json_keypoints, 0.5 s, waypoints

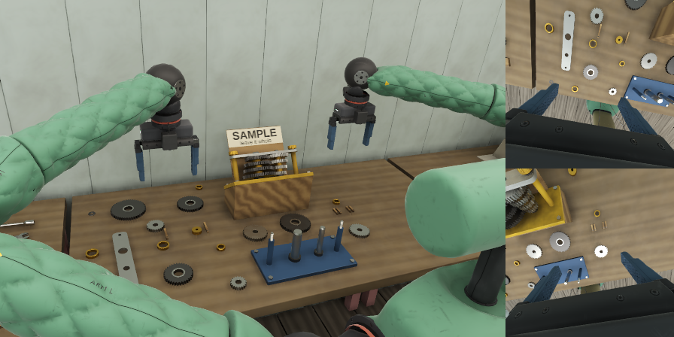R 717 -184 275, 0 0 -100, 0 -100 0, 110. L 617 364 297, 0 0 -100, 0 -100 0, 110. Base. Camera -244 483 768, 83 -32 -47, -33 -94 6
{"right": {"points": [717.7, -183.9, 394.9, 717.4, -119.3, 274.7, 717.3, -249.3, 275.1]}, "left": {"points": [617.8, 363.8, 417.4, 617.4, 298.6, 297.5, 617.4, 428.6, 297.3]}, "base": [0.0, 0.0, 0.000]}

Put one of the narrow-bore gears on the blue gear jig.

{"right": {"points": [732.8, -193.3, 383.9, 733.7, -128.7, 263.7, 731.3, -258.7, 264.1]}, "left": {"points": [605.4, 347.4, 420.7, 603.9, 282.1, 300.9, 606.3, 412.0, 300.6]}, "base": [-0.1, -0.1, 0.000]}
